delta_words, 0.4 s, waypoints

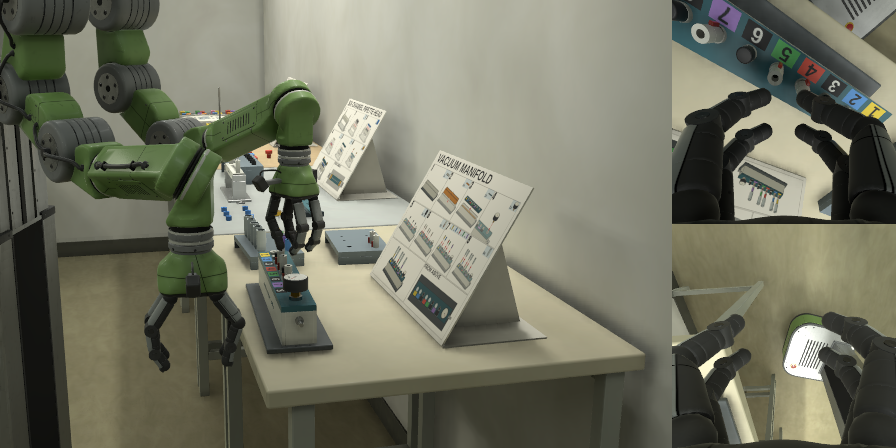R -192 449 1102, 0 100 0, -98 0 -20, 68, tips 18 -42 146, 18 42 146, -18 42 146, -18 -42 147. L -75 406 1528, -1 100 -1, -66 0 75, 21, tips 18 18 145, 18 -19 147, -18 -19 146, -18 19 147. Base. Camera 1384, 0 23 97, 100 0 0

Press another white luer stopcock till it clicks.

R left 1 open 1t500500500i500501500m500500500r500499500 L left 2 down 20 away 2 tipaway 0 open 2t500503502i500500500m500500499r500500500 B500500500
